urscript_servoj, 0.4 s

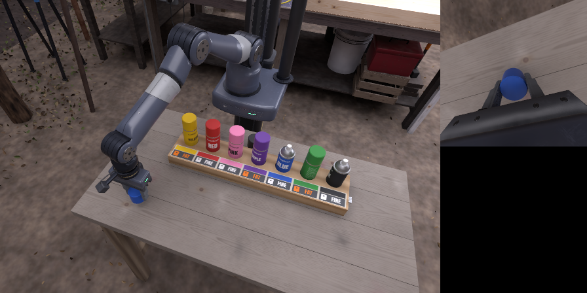R joints 13 68 43 0 69 -13, 676 -143 57, 0 0 -100, 1 -100 0, 48. Torso joints 554. Base. Camera 1019 262 820, -62 -23 -75, -37 93 2
servoj([0.2277, 1.1950, 0.7445, -0.0008, 1.1968, -0.2332])
rq_move(143)
set_torso([0.554])
set_base([0.000, 0.000, 0.0000])

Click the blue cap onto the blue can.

servoj([0.1238, 0.9700, 1.0834, -0.0002, 1.0868, -0.1293])
rq_move(151)
set_base([0.000, 0.000, -0.0002])
